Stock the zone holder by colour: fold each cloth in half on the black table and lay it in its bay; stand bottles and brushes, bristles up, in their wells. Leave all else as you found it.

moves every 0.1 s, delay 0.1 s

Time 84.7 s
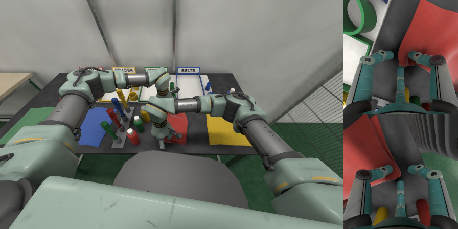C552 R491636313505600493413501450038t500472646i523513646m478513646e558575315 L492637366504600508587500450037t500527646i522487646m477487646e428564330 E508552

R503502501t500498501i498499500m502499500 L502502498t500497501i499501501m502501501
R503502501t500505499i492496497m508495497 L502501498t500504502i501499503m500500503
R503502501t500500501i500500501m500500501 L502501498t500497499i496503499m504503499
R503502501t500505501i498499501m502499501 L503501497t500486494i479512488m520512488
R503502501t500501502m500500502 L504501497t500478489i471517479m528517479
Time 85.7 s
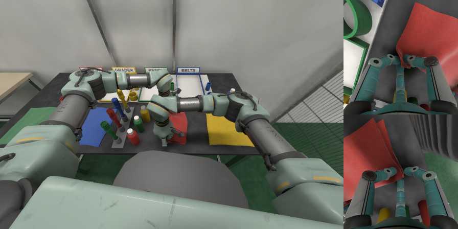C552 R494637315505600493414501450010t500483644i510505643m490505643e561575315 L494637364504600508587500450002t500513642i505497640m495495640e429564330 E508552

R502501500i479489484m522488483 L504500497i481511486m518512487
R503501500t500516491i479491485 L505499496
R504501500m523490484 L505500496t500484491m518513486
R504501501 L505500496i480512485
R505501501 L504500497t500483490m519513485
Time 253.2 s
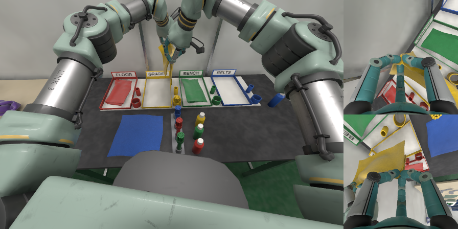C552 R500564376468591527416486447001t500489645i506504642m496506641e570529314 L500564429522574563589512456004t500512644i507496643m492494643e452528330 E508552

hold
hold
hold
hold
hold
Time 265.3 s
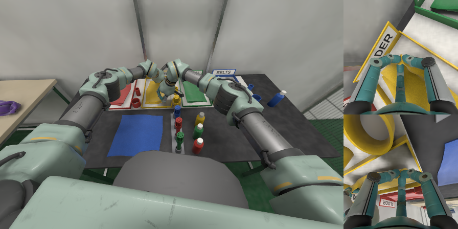C552 R487629380467593514420481443001t500489644i506504642m496506641e550567316 L484629432522573565591509459004t500512644i508496643m492494642e442567331 E508552

R507507498 L507506497
R505503498
Rt500517490
hold
hold
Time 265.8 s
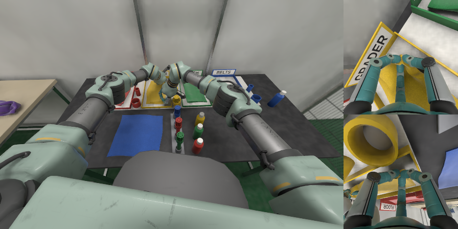C552 R490632380467594511420479444001t500489645i506504642m496506641e550569316 L486632432523572566591508459004t500512644i508496643m492494642e445570331 E508552

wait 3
R501498497 L500497495
hold
L500497495
hold
hold
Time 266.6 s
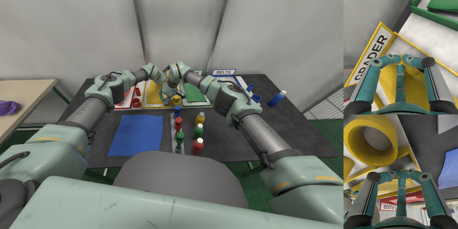C552 R490632380467594511420479444001t500489645i506504642m496506641e550569316 L486632432523572566591508459004t500512644i508496643m492494642e445569331 E508552

hold
R502498497
Rt500515491i484491489m512490491 L502497497t500484491i481510487m516510489
R503497497t500512494i488493492m508492494 L503497497t500485492i483509488m515510490
R503497497t500511494i490494493m507493495 L504497497t500486493i484509489m514509491
R503496497t500507497i494496497m503495498 L503496497t500490495i489506493m509507494
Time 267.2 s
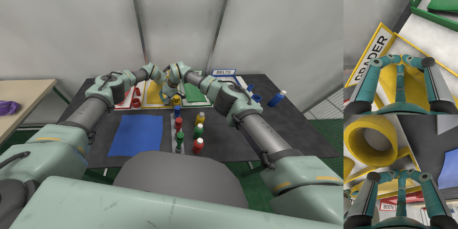C552 R490632380467594511420479444002t500489645i506504643m496506642e551569316 L487632432523572566591508459005t500512645i508496643m492494643e446569331 E508552

R503496497t500498499i503502501m494500502 L503496498t500501500i501499500m498501501
R502495497t500491501i511506503m487504504 L503495498t500508502i509494503m491496504
R502495497t500493502i511506504m487504505 L503495497t500509502i510494503m490496504
R502495497t500489502i513507503m486507504 L501494496t500512501i513492502m487493503
R502494497t500495501i506503502m493504502 L501493496t500505500i506497501m494497501
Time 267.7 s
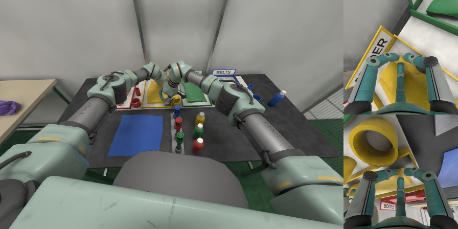C552 R491631379467594511420479443024t500479647i517510646m483510647e552568316 L488631433523572566591508459025t500521647i518490646m483490646e447569331 E508552

R501493498t500495500i505502500m496503500 L500492496t500504500i504498500m495497500
R500491498i503501500m498501500 L500491495t500502500i502499500m497498500
R500488498 L500488494m498499500
R499486498t500498500i502501500m498501500 L500485493i502499500
R499483498i501501500 L500482492t500501500
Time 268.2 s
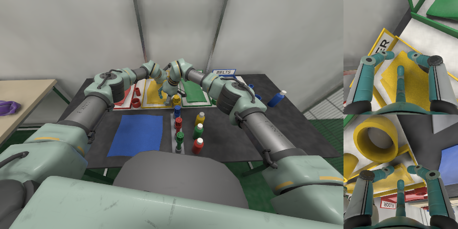C552 R491628379467594511420479444035t500474647i522513647m478513647e553566316 L488628432523572566591508459036t500526646i522487646m478487647e444567331 E508552

R498482498i501501500 L499480491t500501500i501499500m499499500
R498481498 L498480491t500501500i501499500
R497482497 L498480491
R496482497500500499500 L496481490499500501500
R494482496501500499500t500499500i501501500m499501500 L495482489499500502500t500501500m499500500
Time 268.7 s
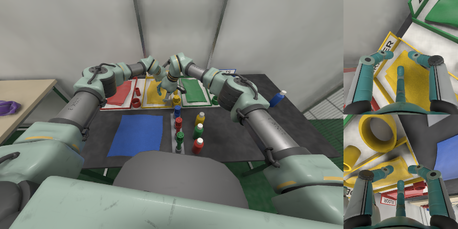C552 R489621379468594511420479444038t500473647i523513647m477513647e553562317 L487621430523572566591508459038t500527646i523486646m477486647e438561331 E508552

R490481494 L491482488499500503500
R487481492502500499500 L488482487498499503500
R484480491 L485481486498499503500
R483480491502500499500t500499500 L483482486498499503500t500501500i501499500
R483482490502501499500 L483483486498499503500
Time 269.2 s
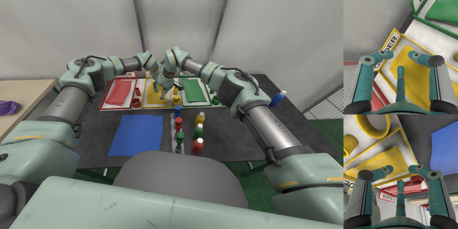C552 R484614377469594513420482443040t500472647i524514647m476514647e550557317 L482614425519574564591511460040t500528647i524486646m476486647e430554331 E508552

R483483490 L484485487
R485485491502501500500 L485487489498499503500
R488488492502500500500 L488490490
R493492495 L493492493
R497495497 L497495495499500501500
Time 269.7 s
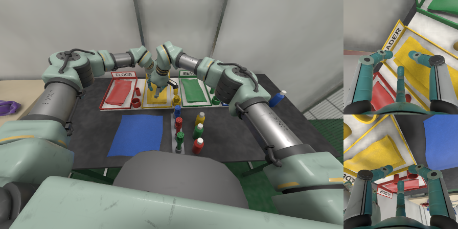C552 R478609375470594516419484443041t500471647i524514647m476514647e548554318 L476610422517576563591513460041t500529647i524485646m476486647e425549329 E508552

hold
L500498498
hold
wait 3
L501499500
hold
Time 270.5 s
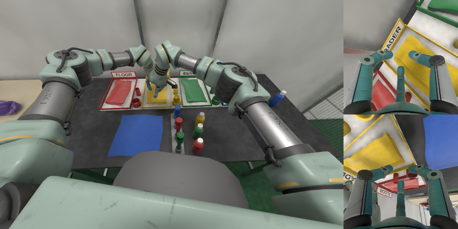C552 R477609375470594516419484443041t500471647i524514647m476514647e548554317 L476610422516577562591513460041t500529647i524485646m476486647e424549329 E508552

hold
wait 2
B500501500
B497507501
B491519503
B484532505
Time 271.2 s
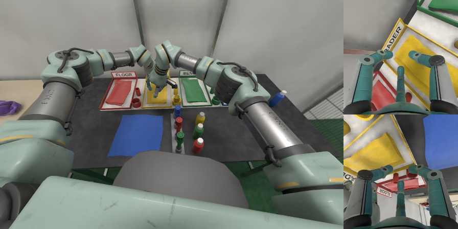C552 R477609375469594516419483443041t500471647i524514647m476514647e544554316 L475610422516577562591514460041t500529647i524485646m476486647e421549328 E508552

B478544507
B474552509
B472556509
B472555509
B475551508
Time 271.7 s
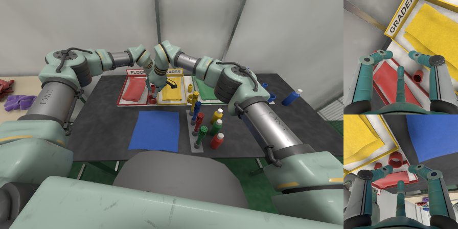C552 R477608375470594516419484443041t500471647i524514647m476514647e545554317 L476610422516576562591513460041t500529647i524485646m476486647e422549328 E508552

B479543507
B484532506
R504499499 B491519504
hold
hold
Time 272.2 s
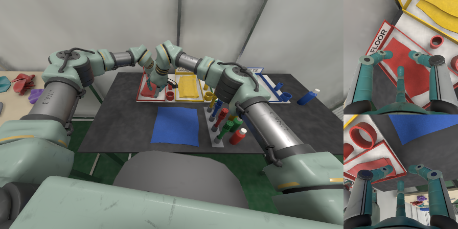C552 R479609375470594516419484443041t500471647i524514647m476514647e551554318 L477610423517576562591513460041t500529647i524485646m476486647e428549331 E508552

hold
hold
hold
hold
hold
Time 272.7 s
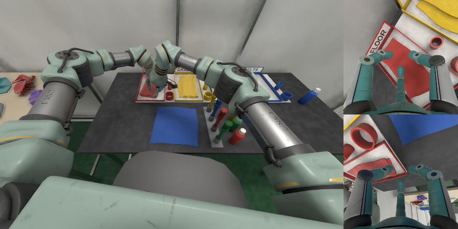C552 R477609375470594516419484443041t500471647i524514647m476514647e547554317 L475610422516577562591513460041t500529647i524485646m476486647e424549329 E508552

hold
hold
hold
hold
hold
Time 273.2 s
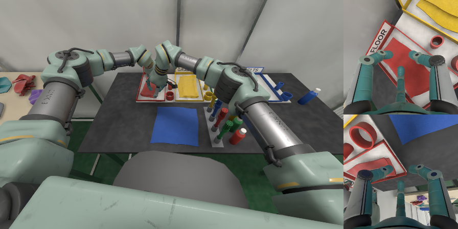C552 R477609375470594516419484443041t500471647i524514647m476514647e548554317 L476610422516577562591513460041t500529647i524485646m476486647e425549329 E508552

R502498494t500499500i501500500m499500500 L501497497t500501500i501500500m499499500
R504498491499501499500i501501500m498501500 L502497497499500501500m498499500
R506498486 L504496495498501501500
R507498482498501498500t500499500i501501500 L505496494497501502500t500501500i501499500
R508499478 L505496492
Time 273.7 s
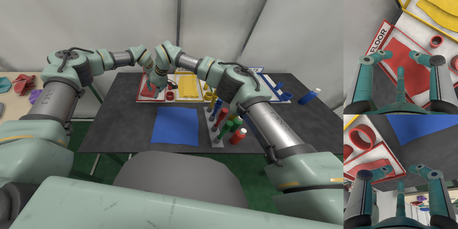C552 R478609372471594515419484444043t500471647i525515647m474515647e551554318 L476610421516577561591513460043t500529647i525485646m474485647e425548329 E508552

R508499475498501498500t500498500i502501500m499501500 L505496491497501502500t500502500i502499500m499499500
R510499473498501497500 L507497488496501502500t500501500
R511499470497501496500t500498500i502501500m498501500 L509497485495501503500t500502500i502499500m498499500
R514500466496501496500 L513498479495501503500
R516501462496502496500t500498500i502501500m498501500 L516498475494501503500t500502500m498499500
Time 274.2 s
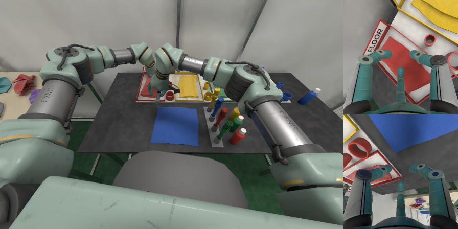C552 R482609362475596513417486446047t500468647i527516647m473516647e558553318 L478609418514581557590514458047t500532647i527484647m473484647e427545330 E508552

R518501459496502496500 L519498469494502503500
R519502456496502495500t500498500i502501500m498501500 L521499465494502503500t500502500i502499500m498499500
R520502454496502495500 L523499462494502504500
R520503453495502495500t500498500i502501500 L524499460494501504500t500502500i502499500m498499500
R520503454495502495500 L525499460493501504500
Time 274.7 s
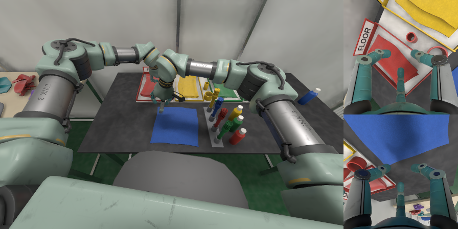C552 R489610346481598509415488449053t500466647i529517647m470517647e568552317 L486609405512586550588514455052t500534647i529483647m471483647e428541330 E508552

R520504455495502496500t500498500m498501500 L525499460493502504500t500502500i502499500m498499500
R519504458496502496500 L523500462493502503500
R517505461496501496500i502501500 L522500465494502503500t500502500i502499500
R515505465496501495500 L521501468494501503500t500501500m499499500
R513506468496501495500t500498500m498501500 L521503470494501503500t500501500m499499500
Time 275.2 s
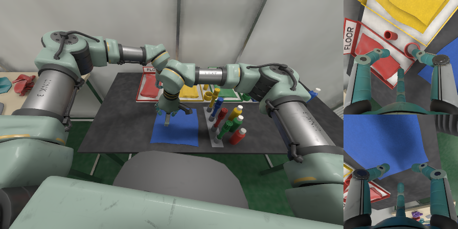C552 R496612329487599504413490451057t500464647i531518647m469518647e574552316 L495610390509590542586514451057t500537647i532482647m469482647e432536330 E508552

R512507469496502496500 L520506470494501503500t500501500
R512509470496502496500i501501500 L520509471494502503500t500502500i502499500m498499500
R512510471496502496500 L520511471494502503500
R511510472496501496500t500498500i502501500m498501500 L519513472494502503500t500502500i502499500m498499500
R510510474496501496500 L518513474495501503500
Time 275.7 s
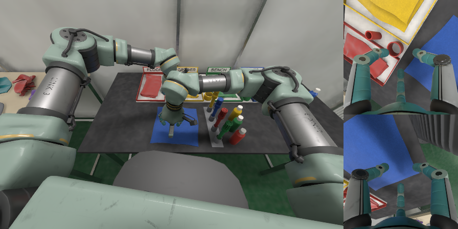C552 R501616317493600499411493454061t500462647i533519647m467519647e575554316 L503613379506594534585513448061t500539647i533481647m467481647e439536331 E508552

R508510477496502496500i502501500 L516513477495501503500t500502500i502499500m498499500
R506508481496502496500 L513511481495501503500t500501500i501499500
R505506486497502496500 L510509485495502503500
R503504491498501497500 L507505490496501502500
hold
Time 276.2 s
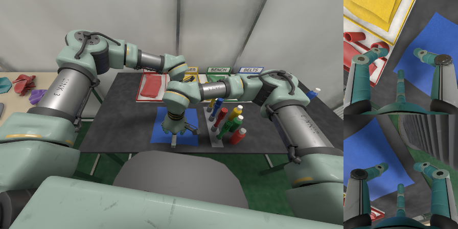C552 R504620310498600494410496456064t500460647i535520647m466520647e575556316 L509619371503596527583513446065t500540647i535480647m465480647e445538332 E508552

R500500497
hold
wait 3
R500499500 L499499500
hold
R499499500
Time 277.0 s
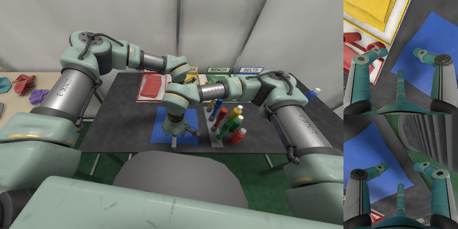C552 R505620309499600493410496457064t500460647i535520647m466520647e575556316 L509619370502597526583513446065t500540647i535480647m465480647e445538332 E508552

hold
L500499499
hold
hold
R500505499 L500504499
R500510499499500500500 L500510499
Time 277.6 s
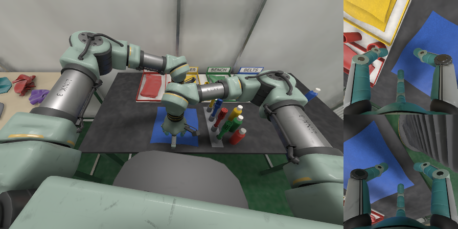C552 R504620309499600493410496457064t500460647i535520647m466520647e574556316 L509619371502597526583513446065t500540647i535480647m465480647e445538332 E508552

R499517500 L500517499
R499519500 L500520500
R499521500 L500521500
R499521500 L500520500
R499519500499500500500 L500519499
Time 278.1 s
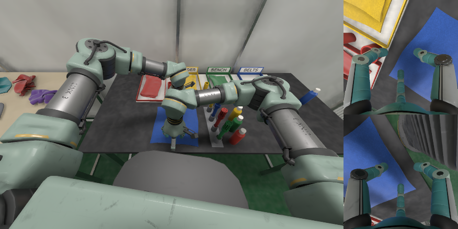C552 R504628309499600492410496457064t500460647i535520647m466520647e574562316 L509627371502597526583513446065t500540647i535480647m465480647e446544333 E508552

R499517500 L500516499
R500514499 L500514499
R500511499 L500511499
R500509499 L500509499
R500508499 L500508499
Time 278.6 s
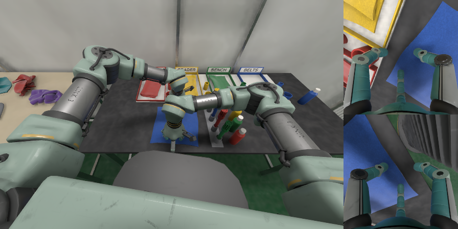C552 R504634310499600491410496457064t500460647i535520647m466520647e573566315 L509633371502597526583513446065t500540647i535480647m465480647e447548333 E508552

R500507498 L500507499
R500506499 L500506499
R500504499 L500504499
R500504499t500502499i499499499m502499499 L500503498i500501500m501500500
Lt500494499i493505498m508505498
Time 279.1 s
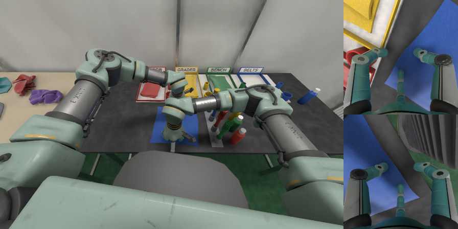C552 R504636310499600492410496457064t500460647i535520647m466520647e573568315 L509636371502597526583513446065t500540647i535480647m465479647e448550333 E508552

R501503500t500504500i497498500m503498500 L500502498t500488497i485509496m515509496
Rt500509499i490494498m511494498 L500502498t500480494i476513491m524515491
R501503501t500517495i480488493m521488493 L499501498t500478493i475514489m525515489
R500503501t500524492i473484488m529482488 L499500498t500485496i484509494m516510494
Rt500523492i479488490m524485489 L500499497t500511505i515492507m486492507
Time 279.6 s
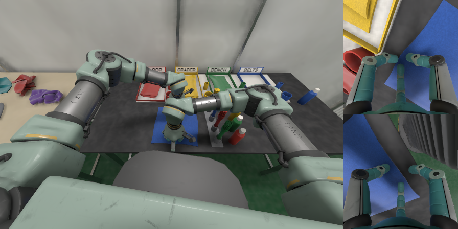C552 R504637310500600492410496457027t500474643i516509641m483510641e573568315 L509637371502597526583513446007t500517640i507496637m492495637e447550333 E508552

R499500500t500514496i488493495m513492495
Rt500505500i497499501m503498501 L500498497t500511505i516491507m485491507
Rt500499503i502502504m498502503 L500499496t500506503m494496503
R501499501t500492505i510507507m491506506 Lt500525503i499500501m498499502
Rt500490504i515509507m486509507 L500501496t500528501
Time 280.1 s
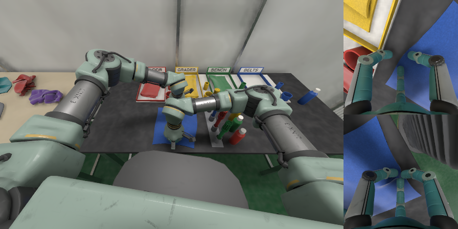C552 R504638311499600491410496457012t500484642i511506641m489506641e573568315 L509636370502596526583513446041t500529646i525486646m477486646e447550333 E508552

Rt500467507i511507506m489507506 L500502496t500516500i497502500m500501501
R501500501t500460504 L502503494t500501500
R502501502t500487503i500500501m497502503 L502503495t500489500i496502500m502501500
R503503503t500508500i497498499m501500500 L501503495t500490501
Rt500521496i487493494m511494495 L500503496t500489500i496502500m503503500
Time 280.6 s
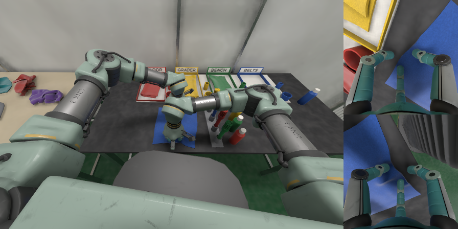C552 R504637312500600492410496457038t500467647i521512647m481513646e573567316 L509636370503596526583512446040t500534647i521488646m479486646e447550334 E508552

R502503502t500525492i479488488m520487488 Lt500497499i495503498m505504498
R499503501t500525490i478487486m522486486 L497503498t500488496i484509493m516511493
Rt500516493i485491490m516490490 L496503498500500501500t500481492i476514486m524516486
R499500501t500511496i489494494m511493494 L496503497t500479492i478513486m523514486
Lt500486495i485509491m515509491
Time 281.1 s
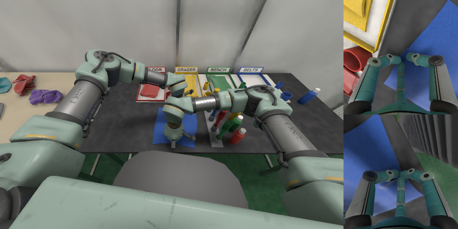C552 R504638312500600491410496457001t500487642i506503639m495504639e573568315 L509637369502597526583513446001t500515640i505500639m494500639e447550333 E508552

R500499501t500512495i487493493m512492493 L500499497t500495500i488504495m512503495
Rt500513494i486493492m513492492 L500499497t500506507i507492508m493492508
R500500502t500514493i485492491m514491491 L500499497t500499506i505493507m495493507
Rm515491490 L500499497t500503502i499497502m501497502
R500501502t500515493 Lt500492496i484508491m515507492
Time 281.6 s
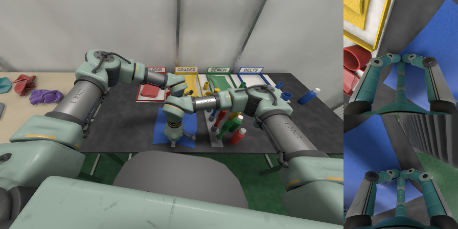C552 R504637313499600491410496457001t500488643i506503641m495504641e573568315 L509637368502596526583513446005t500512645i509495646m492496645e447550333 E508552

R500501503t500515492i484491489 L499501497t500485491i474515482m524513483
L500501497t500484492i476513483m523513483
R500501503m516490489 Lt500487493m522510484
hold
R500501502 L500500498
hold
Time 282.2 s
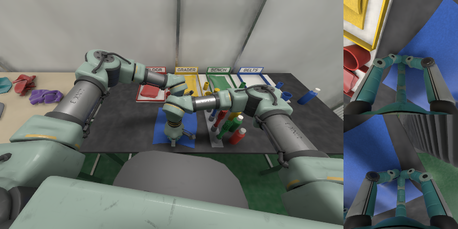C552 R504637313499600491410496457001t500489644i506504641m495504641e573568315 L509638368502597526583513446000t500509643i505499644m495499644e447550333 E508552

Rt500515492 L500500498
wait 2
R500499501m516489488 L500496498
R500498501 L500493498t500489493i479510484m521510485
R500496501 L500490499t500491495i482508487m518508488
R500494500i483490488 L500488500t500492496i483508488m517507489
R500493499 L500488500t500495498i489504493m511504493
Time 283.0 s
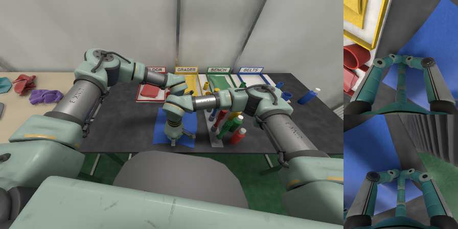C552 R504637314499600491410496457001t500489644i506504642m495504642e573567315 L509636367502597526583513446000t500509643i505499644m495500644e446549333 E508552

R500492498 L500489499t500502501i500497499m500497499
R500492498t500516491m517489488 L500490500t500510503i512491502m489491502
R500492498 L500491500t500507503i509493502m491493502
R500493497 L500492501t500513502i514491502m486491502
R501493497m517489487 L500492502t500504501i506497501m494496501
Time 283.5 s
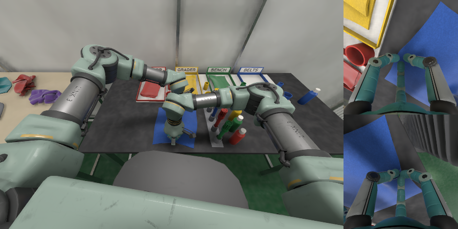C552 R504634313499600491410496457001t500488644i506503642m495504642e573565315 L509632368502597526583513446017t500518646i514492646m486493646e446546333 E508552

R501493497 L500492502t500510500i510494500m490494500
R500493497 L500493502t500503500i504498500m496498500
R500493497 L500494502t500511500i509494500m490494500
R500494497 L500495502t500503500i503498500m497498500
R500495497 Lt500510500i509495500m491494500
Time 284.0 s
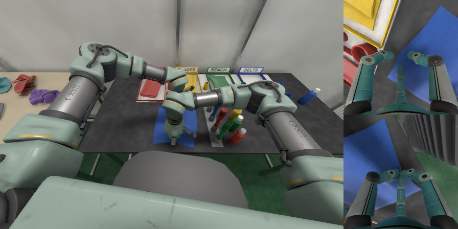C552 R504632313499600491410496457001t500488644i506503642m495504642e574564315 L509630369502597526583513446043t500530647i525485647m475486646e446545333 E508552

R500496498 L501496501t500508500i508496500m492495500
R500497498 Li507496500
hold
hold
hold
